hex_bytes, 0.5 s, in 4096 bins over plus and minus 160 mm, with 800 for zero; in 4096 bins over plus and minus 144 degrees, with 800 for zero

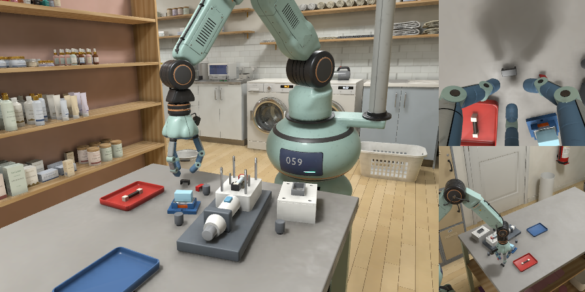R -109 291 867, 0 100 0, 58 0 -81, 37, tips 0 -27 147, 23 13 147, -23 13 147. Base. Camera 1145, -1 26 97, 100 3 0

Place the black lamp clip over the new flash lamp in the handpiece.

8047F78608017FB80FBC3800800800800800800800800800800800800
